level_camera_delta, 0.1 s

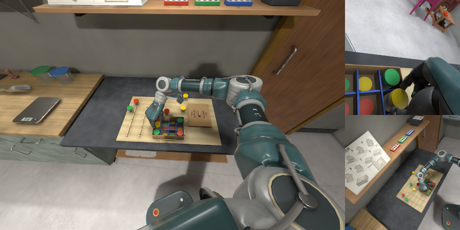R -85 540 358, 0 100 0, -61 0 -79, 18, tips 15 24 125, 15 70 126, 6 44 68, -10 41 61, -22 40 56. Base. Head -21 52. Camera 608, 0 79 61, 100 0 0

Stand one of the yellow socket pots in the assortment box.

R501511501500500500485t500505499i500495499m500500500r500500500l500499500 B500500500
